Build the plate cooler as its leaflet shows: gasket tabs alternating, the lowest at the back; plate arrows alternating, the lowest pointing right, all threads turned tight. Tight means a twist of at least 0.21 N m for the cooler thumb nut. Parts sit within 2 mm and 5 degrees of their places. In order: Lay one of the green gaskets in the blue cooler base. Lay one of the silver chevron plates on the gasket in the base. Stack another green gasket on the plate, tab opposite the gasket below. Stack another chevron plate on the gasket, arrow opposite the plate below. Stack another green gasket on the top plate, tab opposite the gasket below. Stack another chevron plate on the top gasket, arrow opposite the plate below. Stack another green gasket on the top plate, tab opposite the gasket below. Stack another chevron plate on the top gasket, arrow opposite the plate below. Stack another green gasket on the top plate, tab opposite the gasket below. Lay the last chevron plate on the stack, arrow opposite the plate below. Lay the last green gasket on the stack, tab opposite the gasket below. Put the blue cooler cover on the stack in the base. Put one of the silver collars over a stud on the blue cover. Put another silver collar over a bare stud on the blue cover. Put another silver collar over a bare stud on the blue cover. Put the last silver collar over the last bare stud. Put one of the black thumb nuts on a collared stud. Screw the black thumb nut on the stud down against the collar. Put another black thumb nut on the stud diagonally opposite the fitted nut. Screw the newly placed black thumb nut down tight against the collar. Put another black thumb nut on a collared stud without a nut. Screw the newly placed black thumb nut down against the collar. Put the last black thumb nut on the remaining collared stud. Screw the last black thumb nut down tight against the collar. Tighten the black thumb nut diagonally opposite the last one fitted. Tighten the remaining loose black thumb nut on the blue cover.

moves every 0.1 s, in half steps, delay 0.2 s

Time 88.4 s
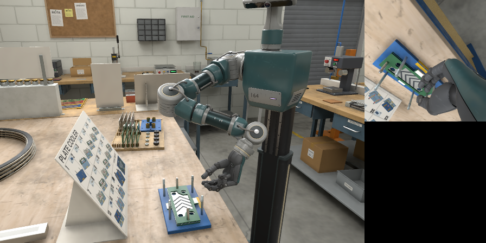C518 R521609435409516463516599503012t515534624i524560625m507561625r490541561l478540554e493554481

R429452542476528501500r500500502e459414535
R426454544474530502500e459406541
R426460550475530499500r500500502l500500501e458430561
R428464551475530499500r500500502l500500501
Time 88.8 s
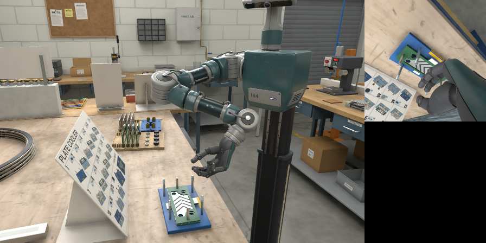C518 R511598441405512473516598489013t515533624i524561625m507561625r490540563l479539558e486541486

R426466556475530499500
R426470556475530499500
R427474557473530501500
R430478560474530502500
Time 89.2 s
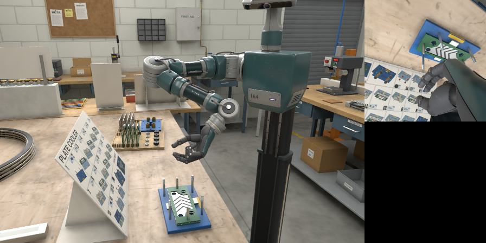C518 R495590453401510492512594468013t515533624i524561625m507561625r490540566l479539559e477531501

R431482564476530501500e482488604
R433484566475530499500e488486610
R433486569473530501500
R434492570473528501500
